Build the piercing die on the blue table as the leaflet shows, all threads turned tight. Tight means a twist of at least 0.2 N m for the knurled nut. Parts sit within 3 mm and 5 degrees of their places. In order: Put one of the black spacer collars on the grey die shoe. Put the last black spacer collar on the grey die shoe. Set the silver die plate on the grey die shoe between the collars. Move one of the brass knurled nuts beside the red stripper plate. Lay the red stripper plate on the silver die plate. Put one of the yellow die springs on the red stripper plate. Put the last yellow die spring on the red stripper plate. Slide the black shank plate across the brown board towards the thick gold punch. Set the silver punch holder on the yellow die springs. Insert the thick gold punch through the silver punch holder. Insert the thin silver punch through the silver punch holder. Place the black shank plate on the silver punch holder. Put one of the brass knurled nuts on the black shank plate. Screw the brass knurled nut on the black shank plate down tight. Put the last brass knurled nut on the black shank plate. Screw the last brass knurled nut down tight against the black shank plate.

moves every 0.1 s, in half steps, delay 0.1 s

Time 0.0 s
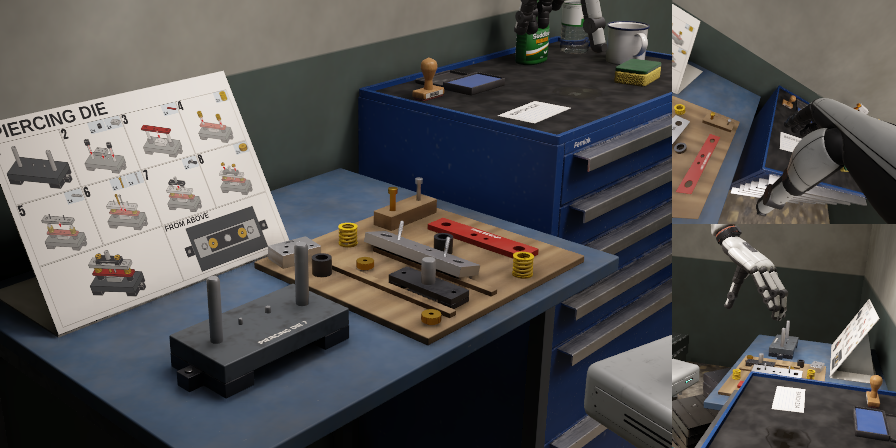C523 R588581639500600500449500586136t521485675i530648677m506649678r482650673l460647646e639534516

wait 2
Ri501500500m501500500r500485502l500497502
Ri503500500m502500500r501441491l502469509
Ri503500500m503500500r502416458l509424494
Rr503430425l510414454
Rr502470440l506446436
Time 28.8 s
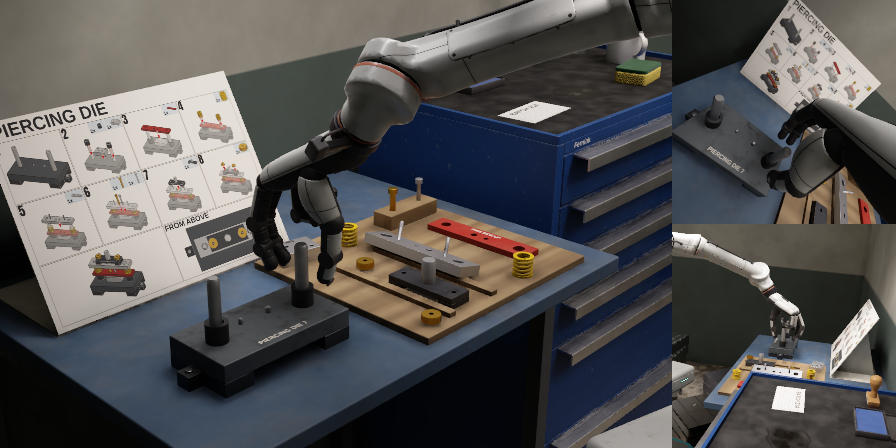C523 R488637552501600500422501563069t521522677i533612678m509612678r486557594l470555585e613546509

R499494555498462501500
R499500555499462503500
R499500555499464503500
R497500556499464503500
R496500554499462503500
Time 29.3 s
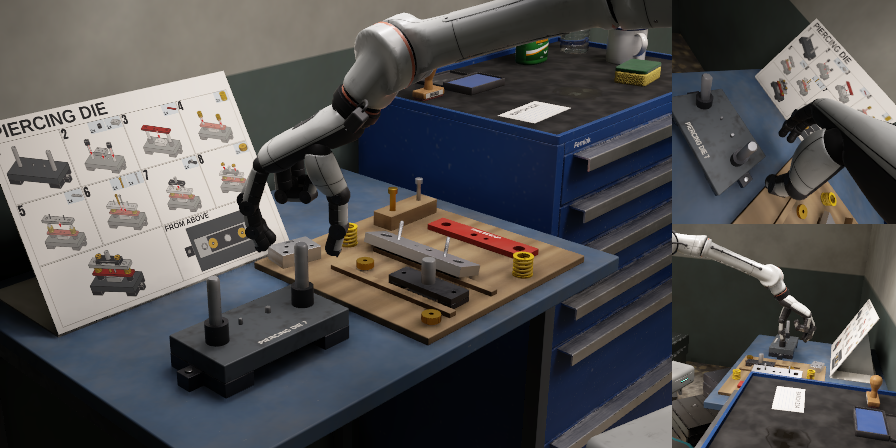C523 R487636567502600500405501531077t521517676i533616678m509616678r486557594l470555585e608547515

R498500557499460503500
R497502563499456503500
R497502567498454501500
R497502572498450501500
R498504578498446501500
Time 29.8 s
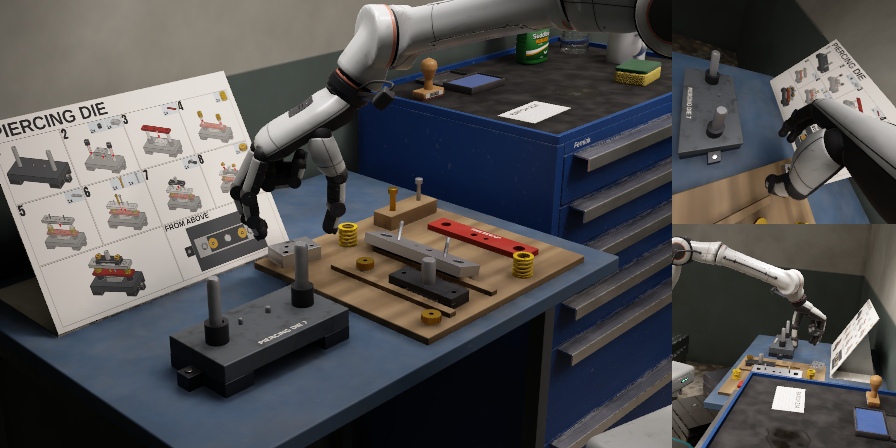C523 R485637583501600500400501490078t521517676i533616677m509616678r486557594l470555585e598554529

R498518573498448501500
R497532567500452500500
R500542547499468498500
R501546524499486498500
R504532507500494500500
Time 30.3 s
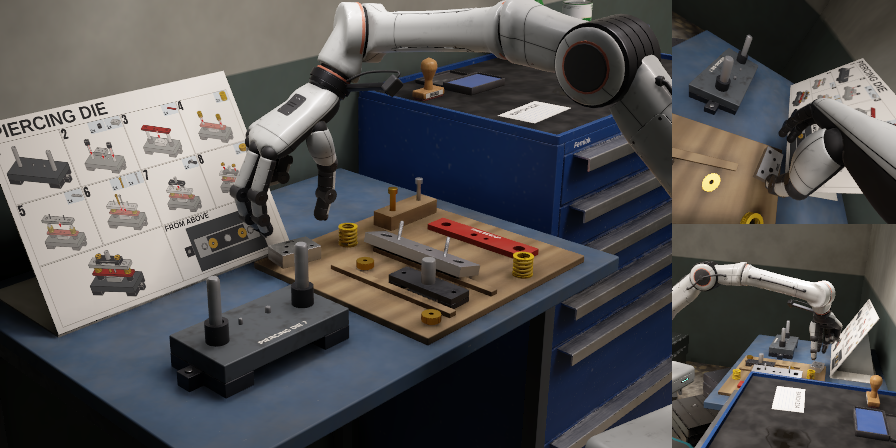C523 R483643602500600500414500448078t521517676i533616678m509616678r486557594l470555585e583574551

R503510501
hold
hold
R504514498502502499500
R505528497
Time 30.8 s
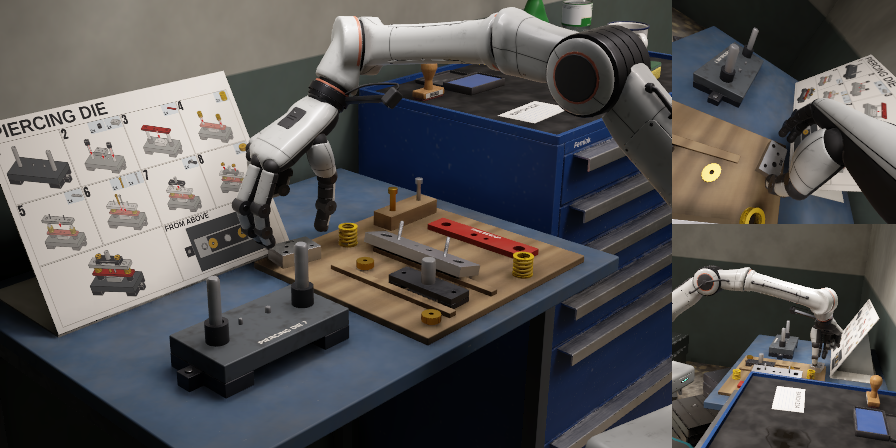C523 R484647603500600500416500446078t521517676i533616678m509616678r486557594l470555585e582576553

R505532497
R504526498
R504514498
hold
hold
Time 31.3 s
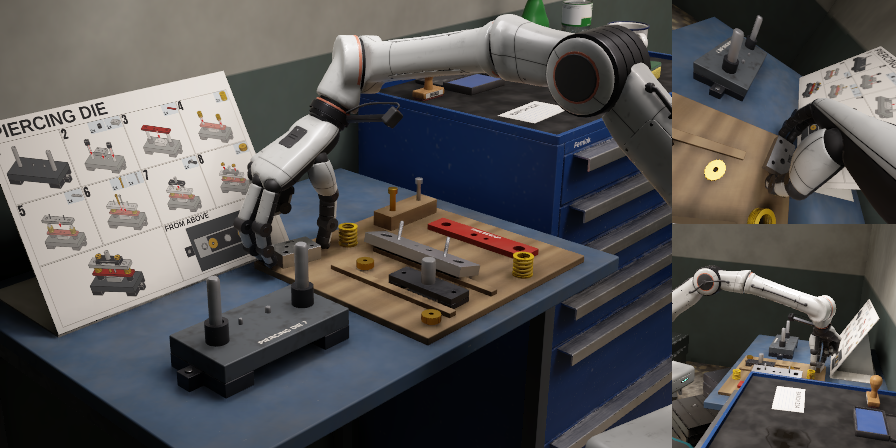C523 R484654602501600500415501447078t521517676i533616678m509616678r486557594l470555585e582576552

hold
Rt500504500i500497500m500497500
Rt500507500i500495500m500495500
hold
Rt500504500i500495500m500495500
Rt500499500i500496500m500495500
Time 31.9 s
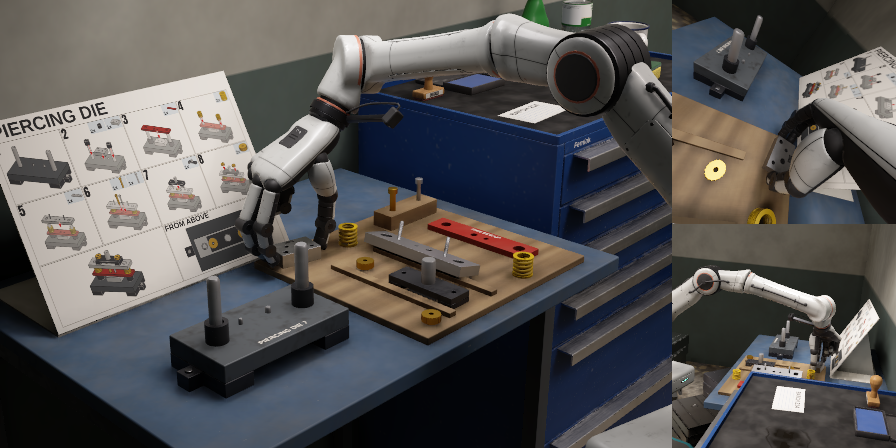C523 R484654602501600500415501447067t521522677i533611678m509611678r486557594l470555585e582576552

R502498499i500496500m500495500
Rt501512499i500496500m500495499r500500498l500500499
Rt502528495i499491499m500491497r500500496l501500496
Rt503539492i499485498m499486496r500500496
Rt503536492m499485496r500500496l501501496
Rt503537491i498481497m499482495r500500496l501501496
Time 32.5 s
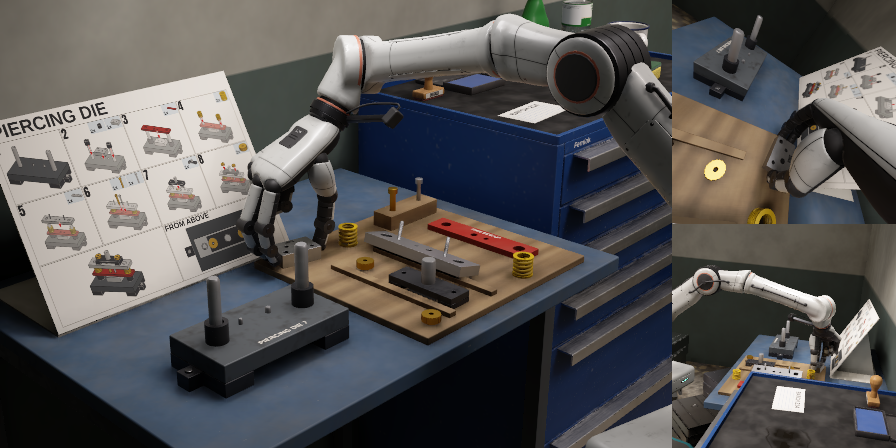C523 R484654602501600500415501447062t521525676i534608678m509608678r486557591l470555581e582576552

Rr500500496
Rr500501496l500501497
R502496499501502502500r500501496l500501497
R502488499501512502500
R503478501500524500500t502536491r499501496l500501497
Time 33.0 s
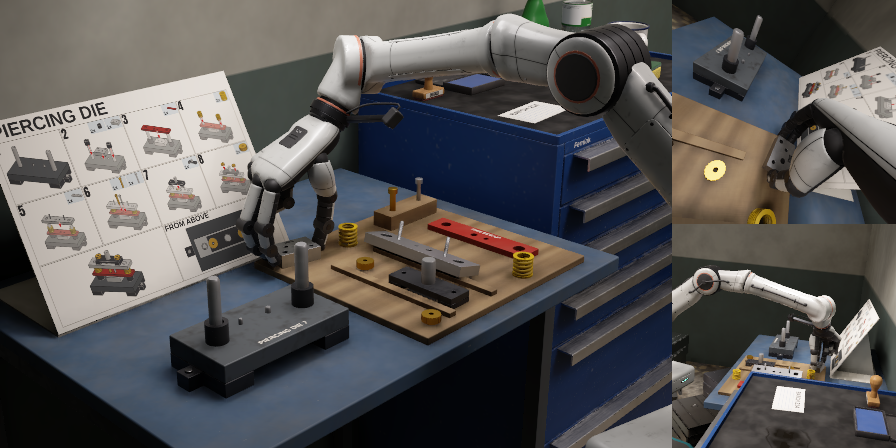C523 R484654602500600500415500447061t521525676i533608678m509608678r486557585l470557576e582575552

R502476499500538500500
R504482498503550501500
R503484496503558501500r500502498l500501499
R502484499501558502500
R502486499503556501500
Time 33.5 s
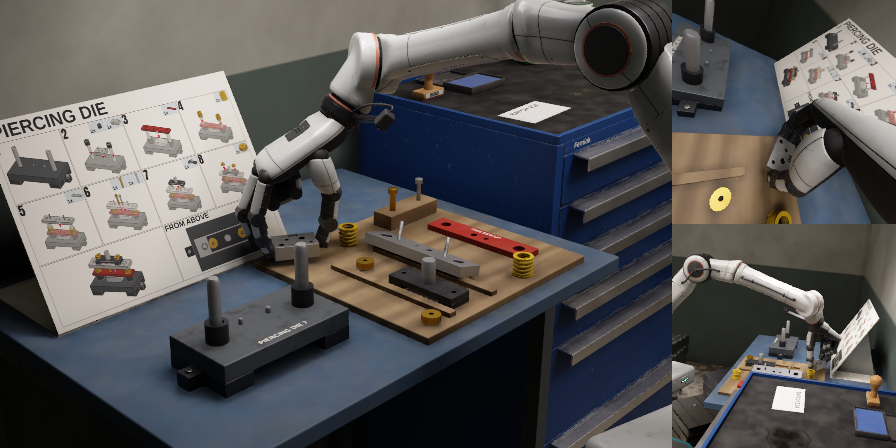C523 R484651602501600500401501484062t521525676i533608678m508608678r486558581l469559573e589565543

R502490499503556501500r499502499
R499488498503554501500
R500488500503550501500
R502490499503546501500
R502492499502544499500
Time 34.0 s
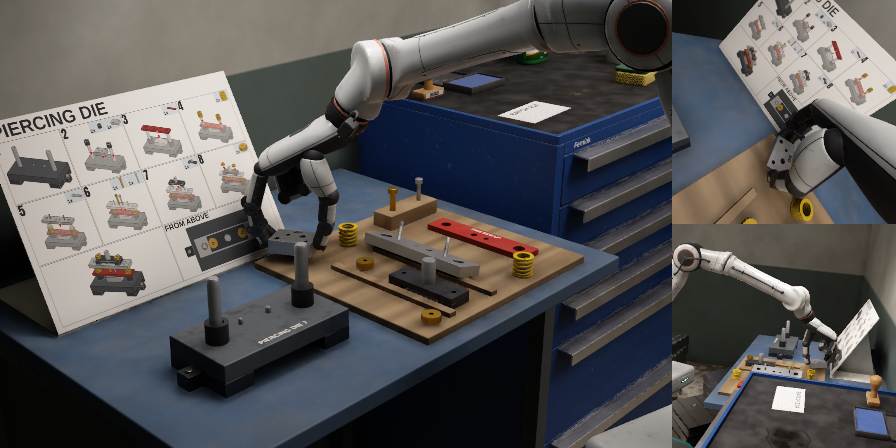C523 R484650602500600499407501536061t521525676i533608678m508608678r485561579l469559572e594557534

R502496499504542498500
R500500500504540500500
R502504499503536501500
R503500501502522499500
hold
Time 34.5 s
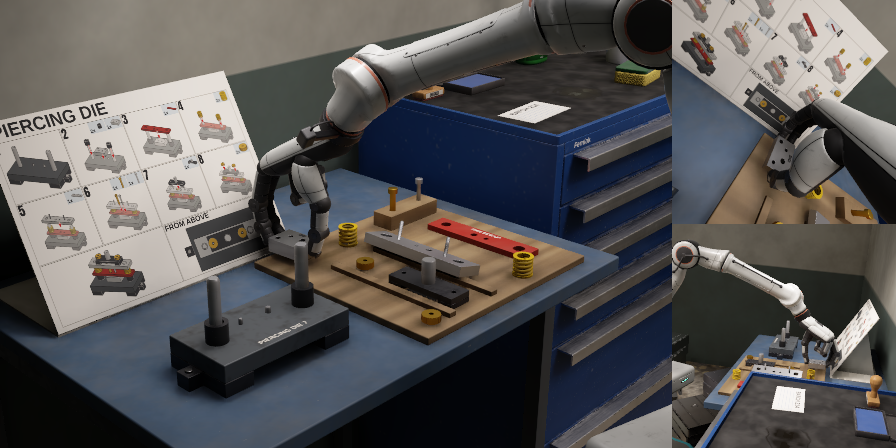C523 R483651602499600499428500569061t521525676i533608678m508608678r485561579l469559572e594556529

hold
hold
hold
R501498497
R501504497
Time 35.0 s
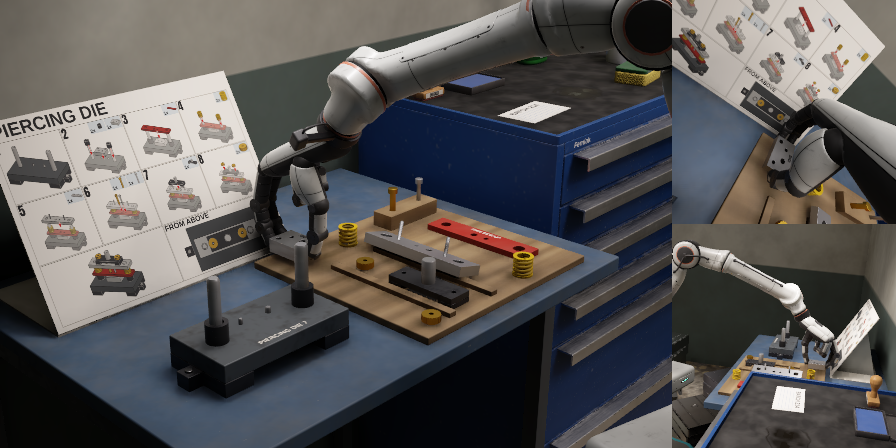C523 R484652602500600500430501571061t521525676i533608678m508608678r485561579l469559572e593556528

R501508497
R504506498
R504500498
hold
hold
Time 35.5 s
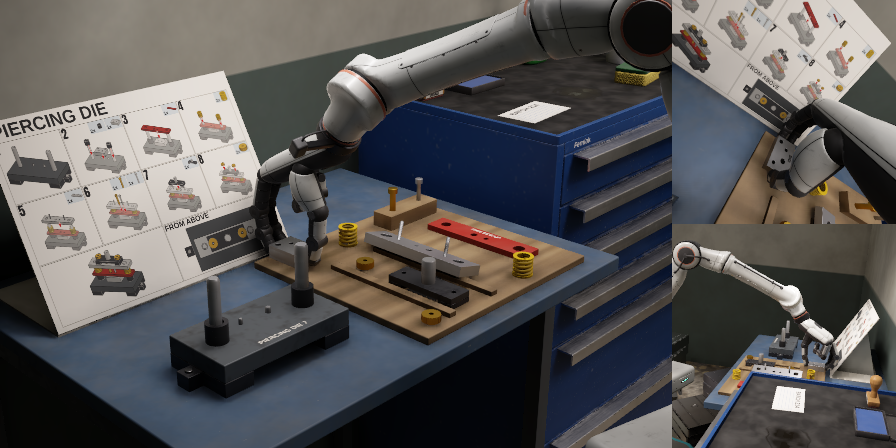C523 R483654602500600500430500571061t521525676i533608678m508608678r485561579l469559572e592556529

R502498499t501528495i499486498m500486497
Rt500509499i500495499m500495499
Rt500499500i500501500m500501500
Rt500499500m500501500
Rt500499500i500502500m500502500
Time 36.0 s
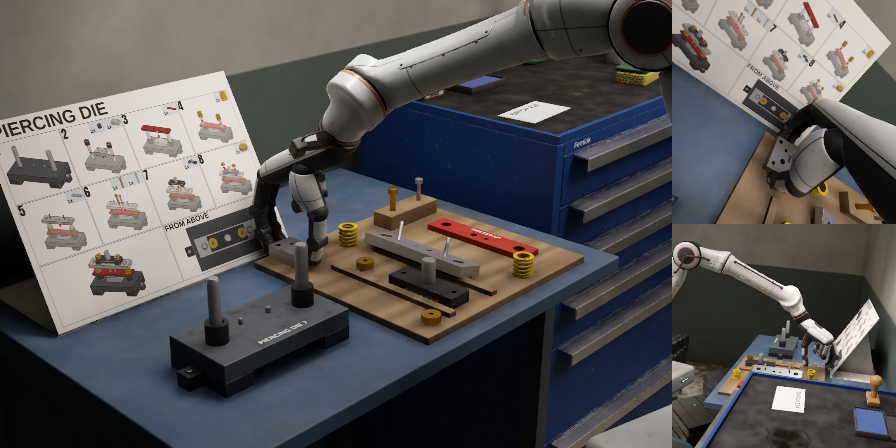C523 R483654602500600500430500571065t521523677i533610678m509610678r485561579l469559572e592556529

Rt500499500i500502500m500502500
Rt500494500i500506500m500506500r500499502l500499502
Rt501494500i500505500l500500504
Rt501496500i500502500m500502500r500497508l500498504
Rt501500500r500498506l501497508
Rt500501500r500499504
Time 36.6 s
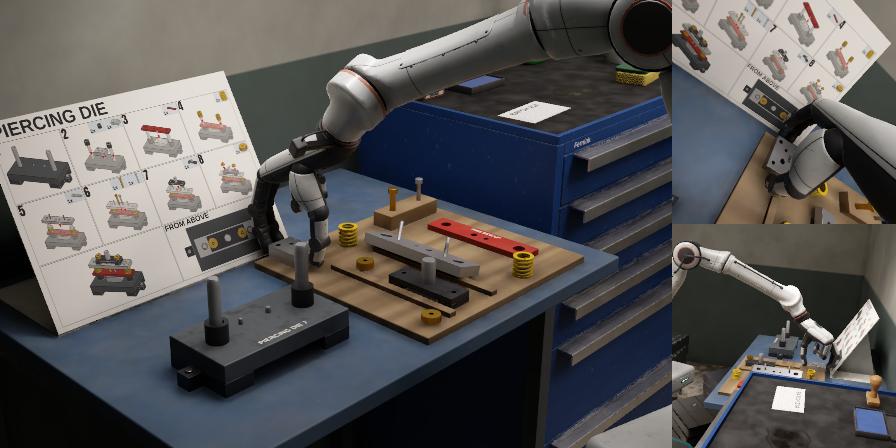C523 R483654602500600500430500571077t521517677i533615678m509616678r486560582l468559575e592556529

R503490501r500500503l501501504
R503482501r500500503l501500503
R502472499r500500503
R504468498r500500503
R502476499r500500503l501500501
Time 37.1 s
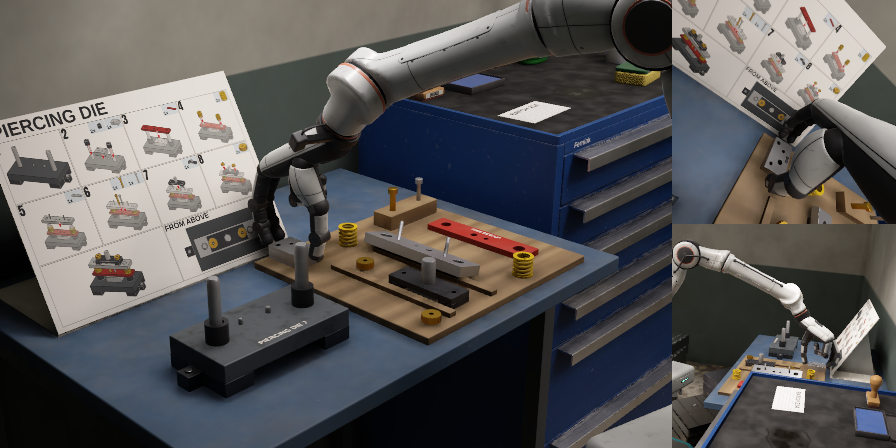C523 R483651602500600500430501571075t521518677i533615678m509615678r486558590l469556584e593556528

hold
Rr500499502
hold
hold
hold
R504496500
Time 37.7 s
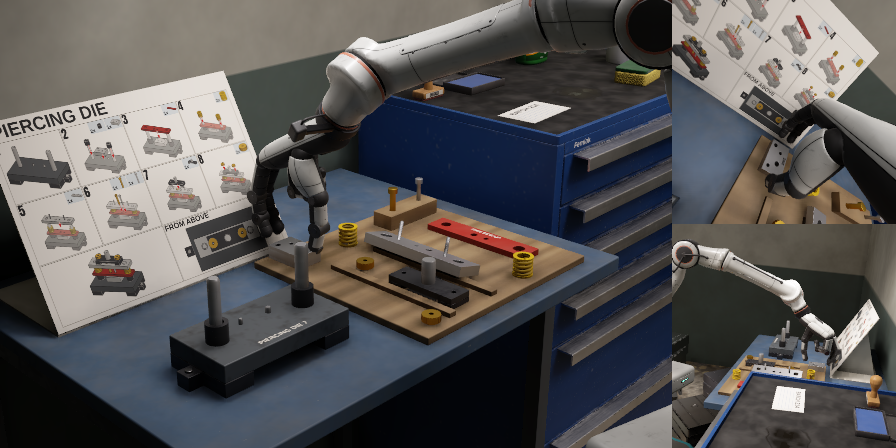C523 R483648602500600500430500571075t521518677i533615678m509615678r486557594l470556585e594555528

hold
hold
hold
R502490499500486500500t500503500i500497500m500497500
R502482499500470500500t500505500i500495500m500495500
R503482501499462503500t500505500i500495500m500495500
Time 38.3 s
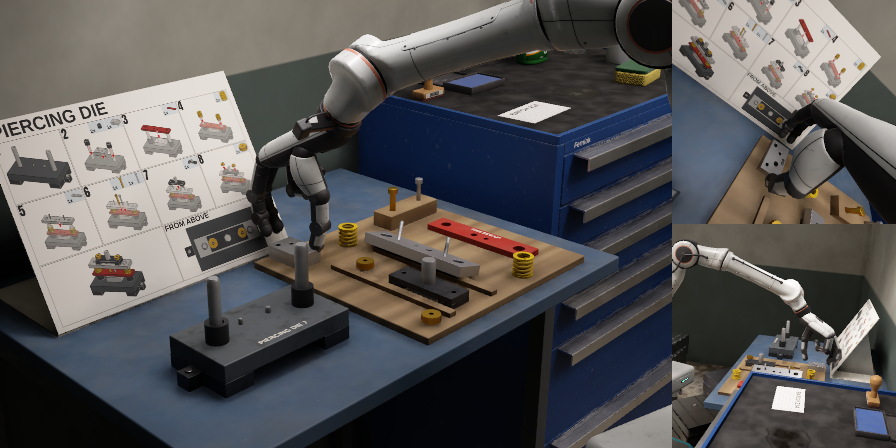C523 R483648602501600500427501568074t521518677i533614678m509614678r486557594l470556585e594555528

R502490499499456503500t500504500i500495500m500495500
R504494500498454501500t500504500i500495500m500495500
R504494500498452501500t500504500
R503492501499450503500t500501500i500499500m500499500
R504492498498446501500t500507499i500496499m500496499r500501498l500500499
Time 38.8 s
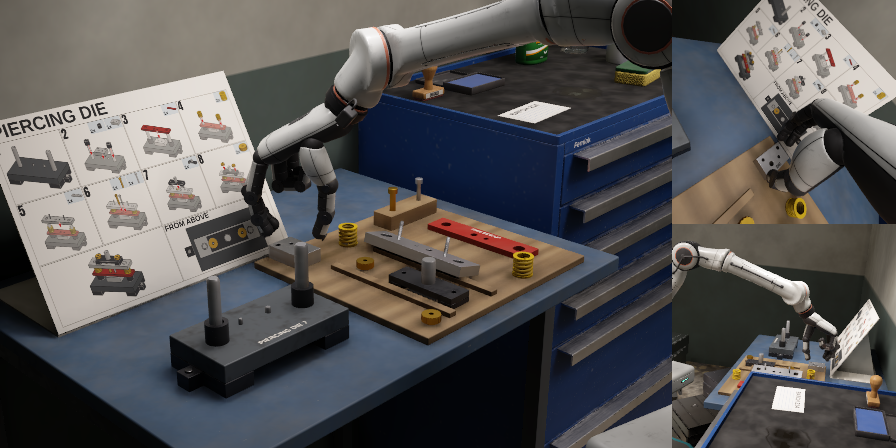C523 R484645602501600501404501528058t522526677i533606678m509606678r486557594l470556585e595556533

R504492498496444502500t500502500i500499500m500499500r500501500l500499500
R503494501496444502500i500501500m500501500
R503496501498444501500i500502500m500502500r500500501
R504500498498444501500m500501500
R504502498497442499500
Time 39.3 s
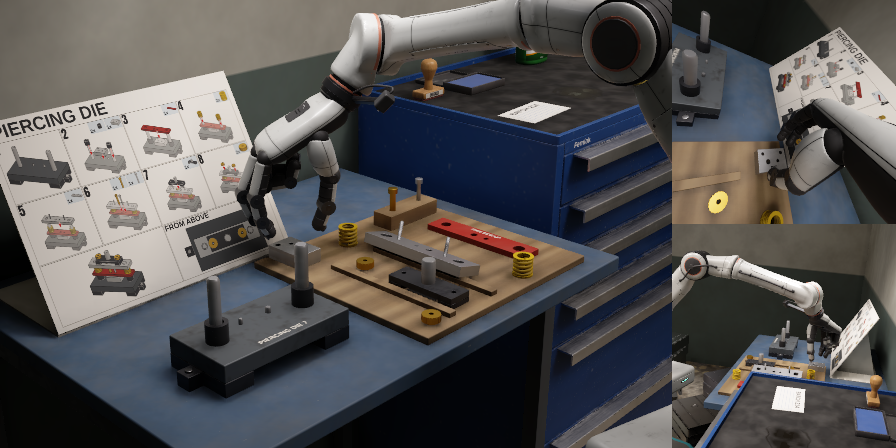C523 R484644602500600501403500475056t522528677i533605678m509606678r486558594l470555585e590564543

R503502501497442499500
R503504501497448499500
R502510499497456499500
R501514497497468499500
R503508496497484499500
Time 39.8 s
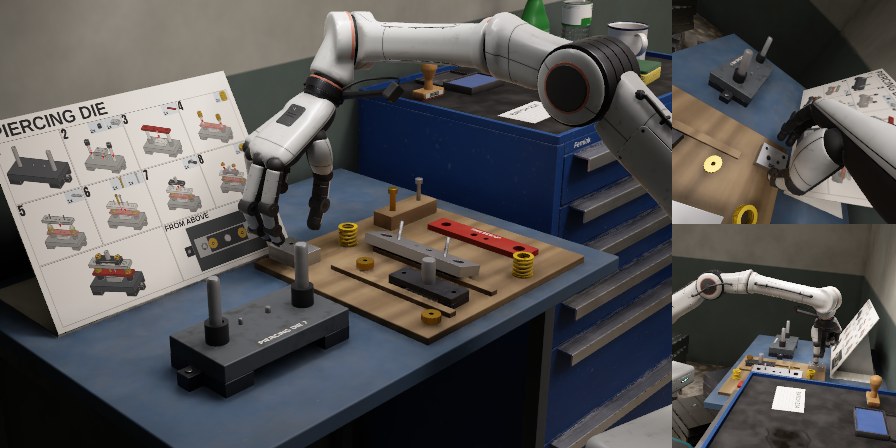C523 R484646602500600501426500433056t522528677i533605678m509606678r486557594l470555585e580580554

R504500498
hold
hold
hold
R504512500500498500500
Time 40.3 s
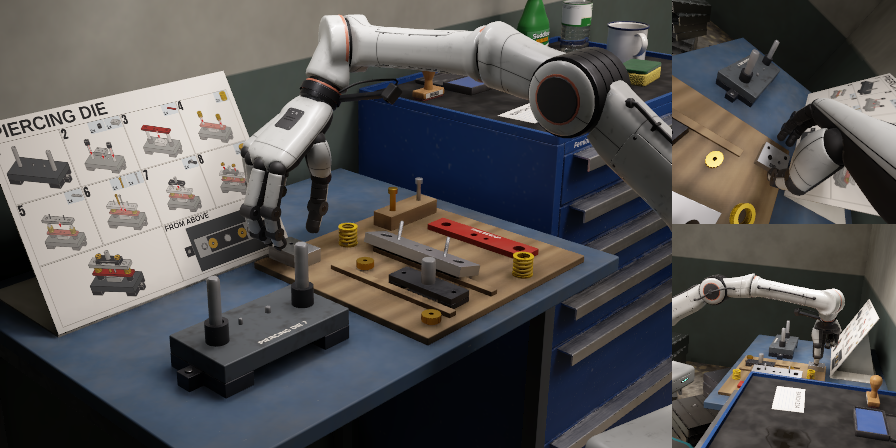C523 R484647602500600500429500430056t522528677i533605678m509606678r486557594l470555585e578584556

R504528500
R504534500
R502526499
R502512499
hold
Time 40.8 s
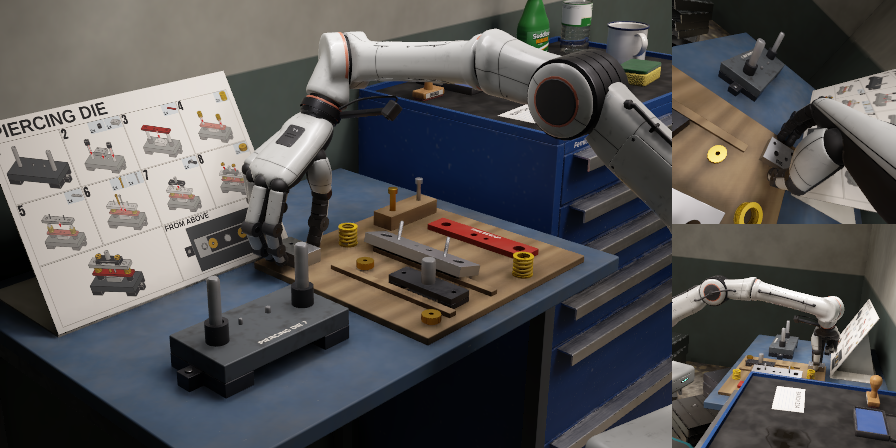C523 R484654602500600500429500429056t522528677i533605678m509606678r486557594l470555585e577584557

hold
Rt500503500i500499501m500498501
Rt500506500i500497501m500495501
Ri500496500m500495500
Rt500505500i500494500m500494500
Rt500504500i500494500m500494500
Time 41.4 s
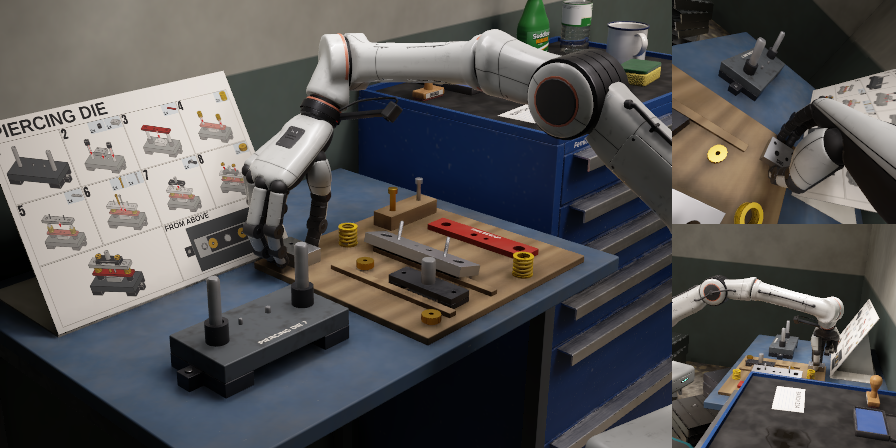C523 R484654602500600500429500429048t522533677i533603678m509601679r486557594l470555585e577584557

Rt500499500i500495500m500494500
Rt500501500i500499500m500498499
Rt501514497i500494498m500493497r500500498l501501498
Rt502529492i499488497m500488495r500500496l501501496
Rt503538487i498483495m499483493r500500496
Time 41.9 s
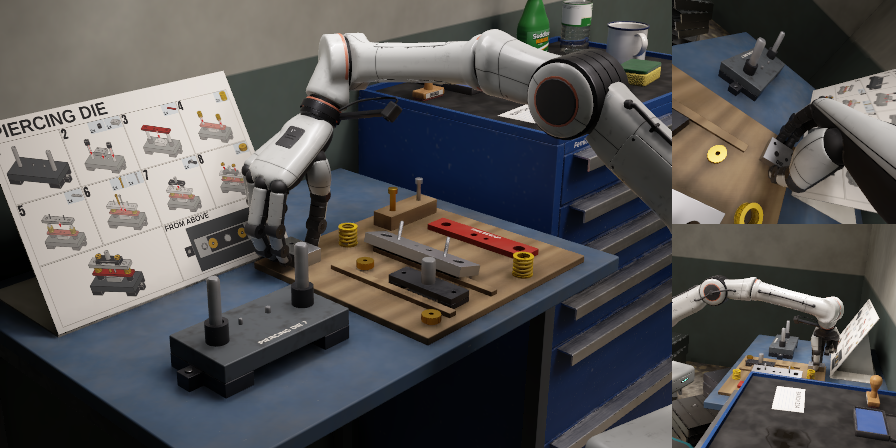C523 R484654602500600500429500429042t522534677i533598678m509597678r486557593l470555584e577584557

Rt503537489r500500496l501501496
Rt503536489i498482496m499482494r500500496l501501496
R502498499502500499500r500501496
Rr500501496l500501497
R504498498i498483495r500501496l500501497
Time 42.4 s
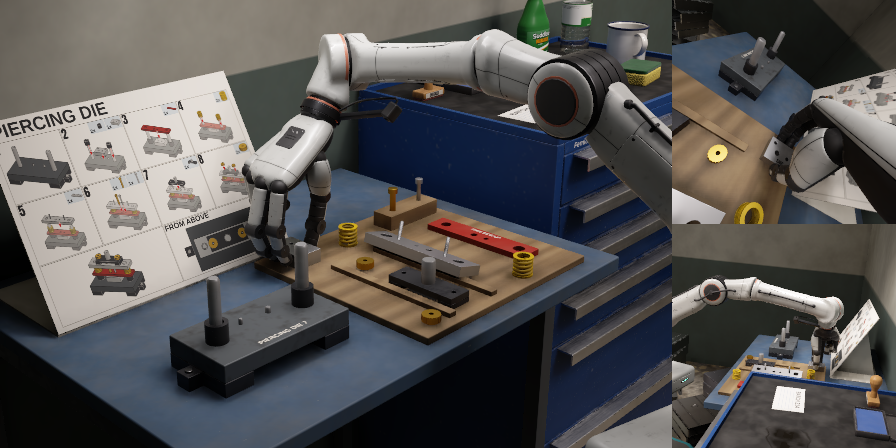C523 R484654602501600500429500429040t522536677i534597678m508597678r486558586l470557578e577584557

hold
Rr499501496l500501497
R502494499
R502474499
R502448499r500502498l500501499
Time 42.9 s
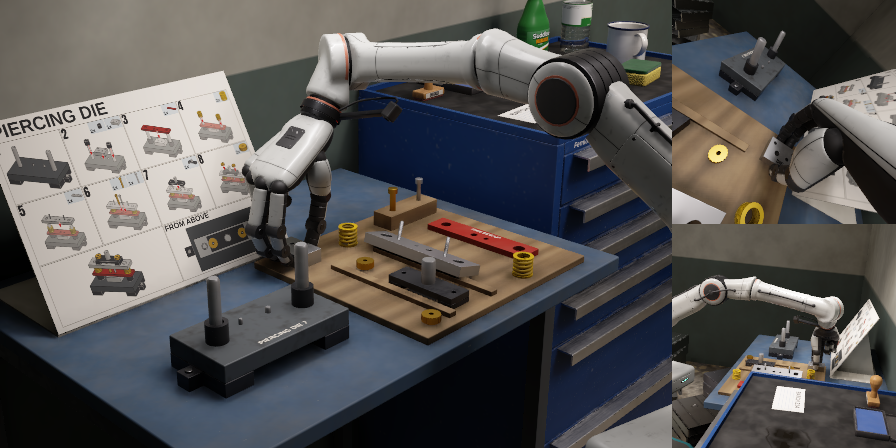C523 R484654602501600500429501429039t522536677i534597678m508596678r486559581l469559573e577584557

R502418499
R501398497
R501392488500508500500
R500400478500516500500
R498424461500524500500
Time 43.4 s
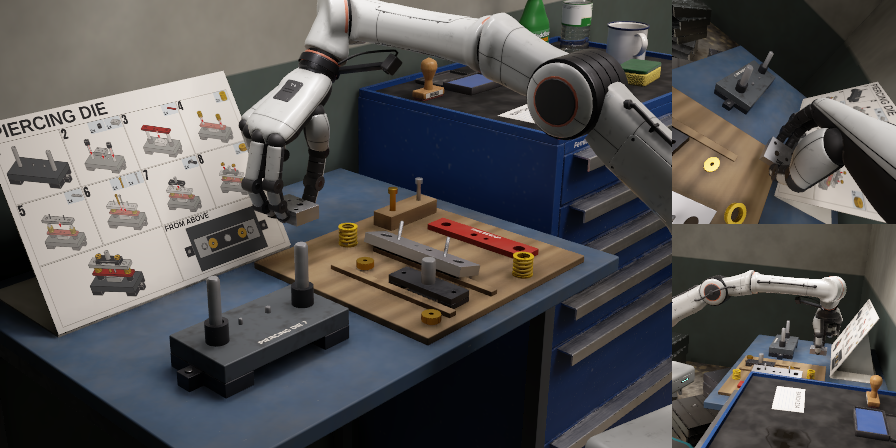C523 R484634601501600500428501431040t522536677i534597678m509597678r486561579l469560572e577583556

R496450450500532500500
R495464444500536500500
R494472433501540502500
R493482422501544502500
R493486413501548502500
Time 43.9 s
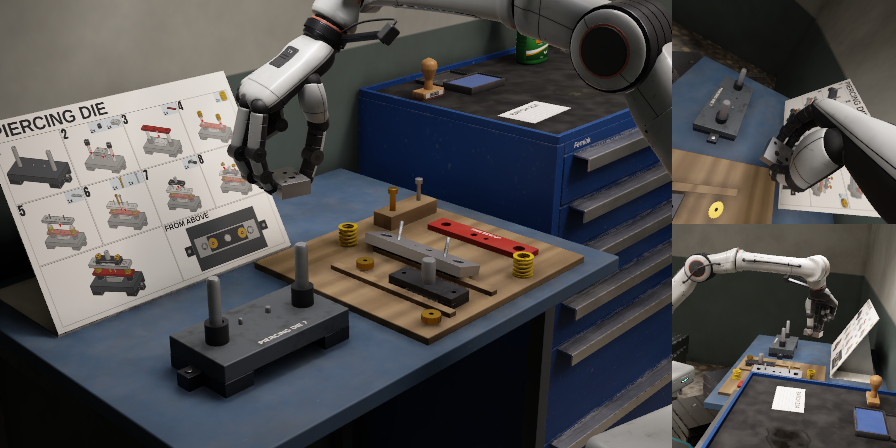C523 R482621587501600500410501456040t522536677i534597678m509597678r486561579l469560572e588563540

R491488410501552502500
R490488408503552501500
R491488414503548501500
R493488422504544503500
R493490427503542501500
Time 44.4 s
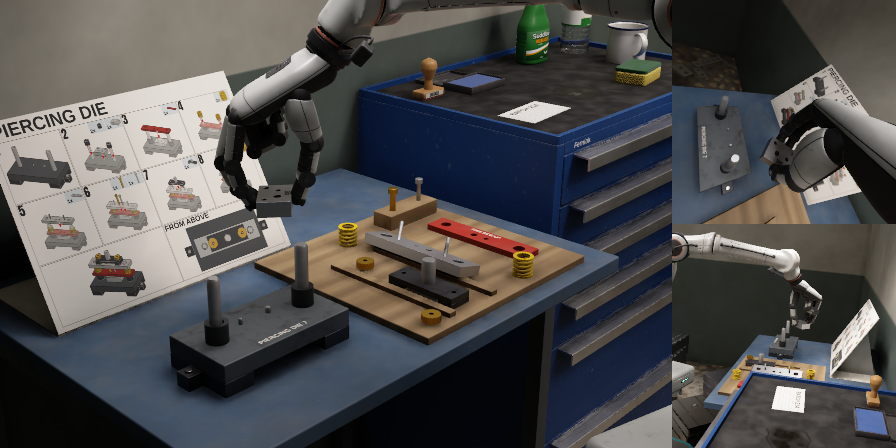C523 R479619564501600499400501502040t522536677i534597678m509597678r486561579l469560572e602550519

R493492427500540500500
R491494426500540500500
R493506431503542501500
R495526439503544501500
R495542446500544500500
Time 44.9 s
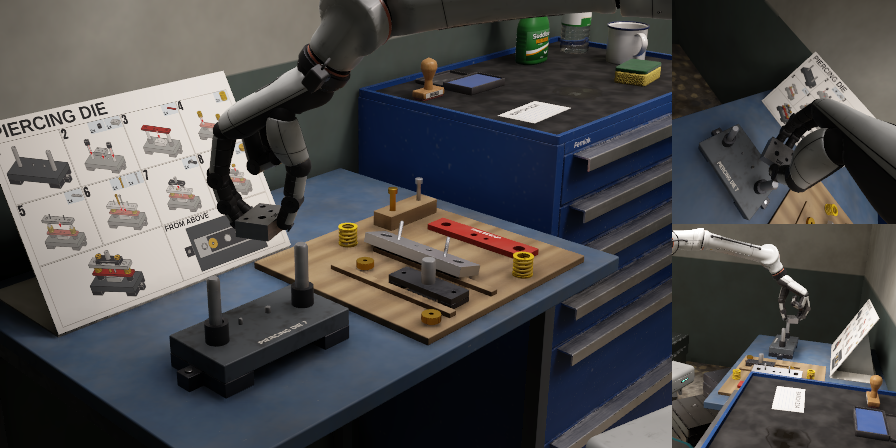C523 R477619544501600500409501542039t522536677i534597678m509597678r486561579l469560572e609547509

R496562462500540500500
R500580482500536500500
R502576495500526500500
R502554499500512500500
R503524501
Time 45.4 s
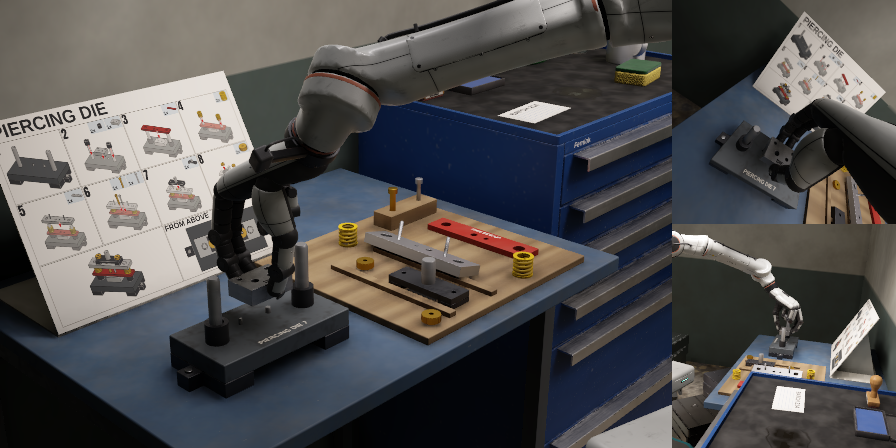C523 R476636535500600500428500570039t522536677i534597678m509596678r486561579l469560572e603548506

hold
hold
hold
hold
R501498497t502536488
R501502497503498501500
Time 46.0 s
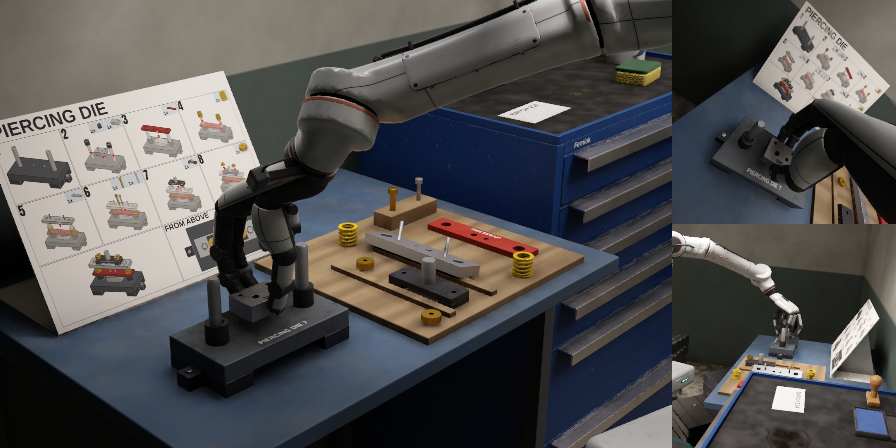C523 R476641535500600500430500571039t522536677i534597678m509596678r486561579l469560572e602548507

R501504497
R502502499
R503502501
R503502501
R503502501
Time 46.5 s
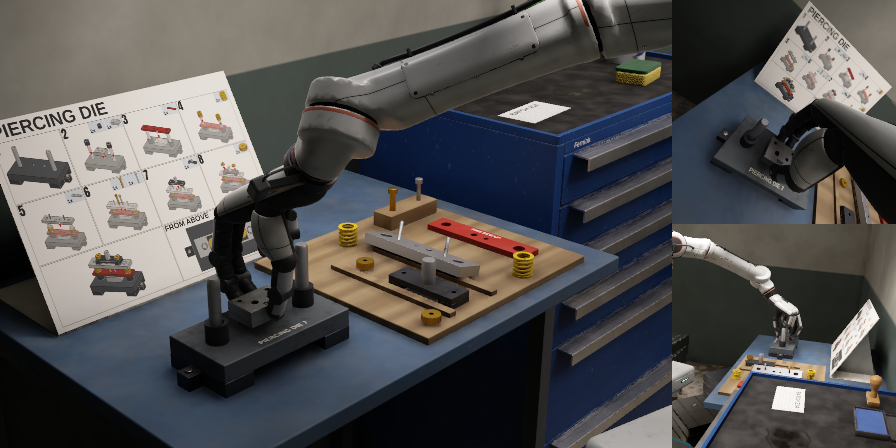C523 R475643535500600501429499571039t522536677i534597678m509597678r486561579l469560572e601549506

R502502499
hold
hold
hold
R502498499
R502502499
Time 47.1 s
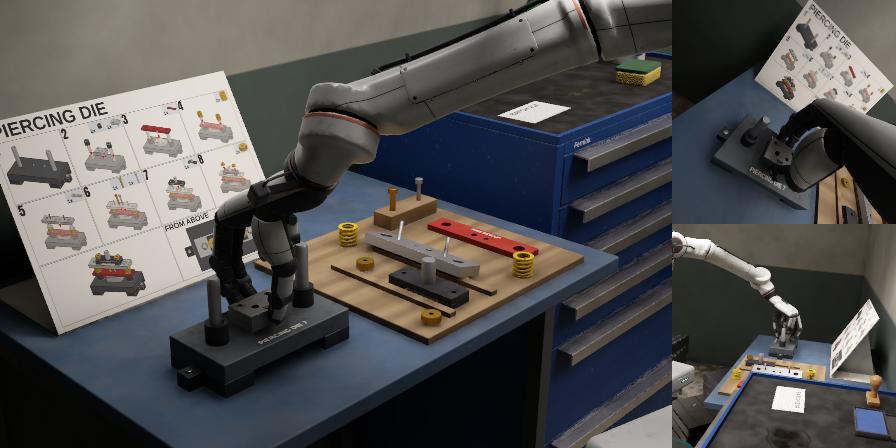C523 R475645535500600501430499571039t521536676i534597678m509597678r486561579l469560572e601549506

R502502499
hold
hold
hold
R503498501t501519496i499491498m500491497
Rt500499500i500499500m500499500
